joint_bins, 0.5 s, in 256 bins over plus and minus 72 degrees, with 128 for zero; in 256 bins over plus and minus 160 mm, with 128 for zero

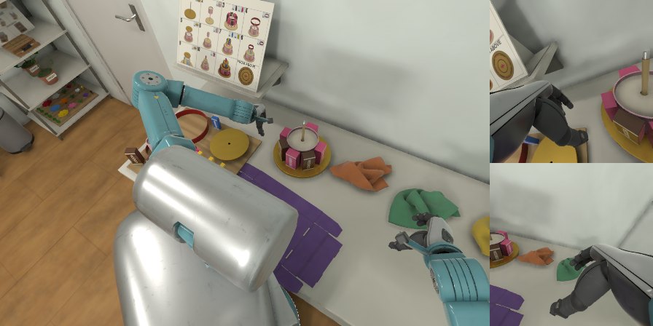R joints 73 44 -60 119 63 -69 65, 480 -79 293, -10 42 -90, 97 23 0, 81, tips 15 -2 124, 21 95 126, 4 95 125. L joints 44 98 -65 123 37 -60 109, 385 509 161, 14 -8 -99, -56 -83 -1, 35, tips 15 -12 124, 15 -81 125, 6 -43 74. Torso joints 335. Base. Camera 97 -158 990, 15 54 -83, 90 -43 -12

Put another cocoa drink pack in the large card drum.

128 128 128 128 128 128 128 218 128 128 128 128 128 128 128 128 128 129 133 123 128 131 112 169 94 128 128 128 128 128 128 128 128 128 128 128 128 128
